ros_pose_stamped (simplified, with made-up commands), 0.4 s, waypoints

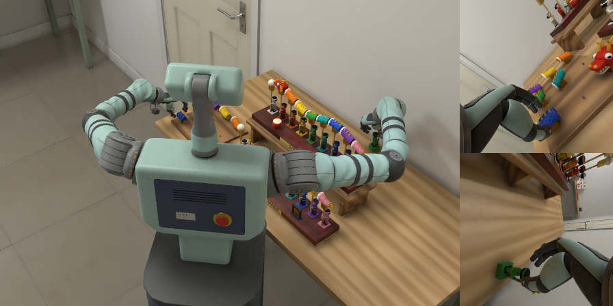R 573 -498 95, 33 -36 -87, 51 85 -15, 29, tips 12 19 105, 20 61 105, 6 60 106. L 641 224 65, 16 -18 -97, -64 73 -24, 34, tips 13 -16 104, 20 -62 105, 6 -62 106. Base. Camera -1017 -225 1381, 74 11 -67, 14 -99 -2
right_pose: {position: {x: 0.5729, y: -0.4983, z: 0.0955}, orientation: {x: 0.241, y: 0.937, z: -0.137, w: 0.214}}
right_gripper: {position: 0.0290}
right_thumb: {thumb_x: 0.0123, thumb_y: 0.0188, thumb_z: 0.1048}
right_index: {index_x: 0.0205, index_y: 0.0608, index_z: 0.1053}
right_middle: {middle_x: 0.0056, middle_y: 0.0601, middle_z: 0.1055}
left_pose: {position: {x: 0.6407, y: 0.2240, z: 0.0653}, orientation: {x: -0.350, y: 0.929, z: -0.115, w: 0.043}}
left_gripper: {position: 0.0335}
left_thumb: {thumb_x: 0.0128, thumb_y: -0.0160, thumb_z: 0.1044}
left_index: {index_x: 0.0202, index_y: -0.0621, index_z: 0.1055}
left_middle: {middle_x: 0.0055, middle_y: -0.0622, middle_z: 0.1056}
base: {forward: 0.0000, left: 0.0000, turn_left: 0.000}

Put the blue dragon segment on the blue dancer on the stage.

right_pose: {position: {x: 0.5811, y: -0.5076, z: 0.0750}, orientation: {x: 0.241, y: 0.936, z: -0.136, w: 0.218}}
right_gripper: {position: 0.0102}
right_thumb: {thumb_x: 0.0134, thumb_y: 0.0316, thumb_z: 0.1027}
right_index: {index_x: 0.0193, index_y: 0.0532, index_z: 0.1043}
right_middle: {middle_x: 0.0056, middle_y: 0.0530, middle_z: 0.1036}
left_pose: {position: {x: 0.6442, y: 0.2207, z: 0.0449}, orientation: {x: -0.350, y: 0.929, z: -0.115, w: 0.043}}
left_gripper: {position: 0.0222}
left_thumb: {thumb_x: 0.0127, thumb_y: -0.0220, thumb_z: 0.1053}
left_index: {index_x: 0.0202, index_y: -0.0562, index_z: 0.1053}
left_middle: {middle_x: 0.0055, middle_y: -0.0555, middle_z: 0.1054}
base: {forward: 0.0002, left: 0.0002, turn_left: 0.000}
